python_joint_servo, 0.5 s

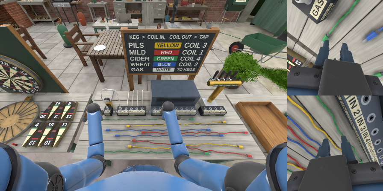R joints -8 7 100 -8 -97 -61, 510 -185 100, 18 -12 -98, 91 -37 21, 29. L joints 16 7 99 -7 -92 -79, 506 362 100, 20 18 -96, -86 -44 -26, 29. Torso joints 796. Base. Head 0 50. Camera 107 0 877, 64 0 -77, 0 -100 0
right.servo_j([-0.145, 0.120, 1.737, -0.146, -1.697, -1.065])
right.gripper.move(0.029)
left.servo_j([0.272, 0.121, 1.726, -0.118, -1.605, -1.378])
left.gripper.move(0.029)
torso.move(0.796)
base.move(0.000, 0.000, 0.000)
head.move(-0.001, 0.880)

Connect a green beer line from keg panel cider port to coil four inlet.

right.servo_j([0.033, 0.196, 1.565, -0.379, -1.677, -1.463])
left.servo_j([0.147, 0.191, 1.565, -0.388, -1.615, -1.513])
head.move(0.000, 0.880)
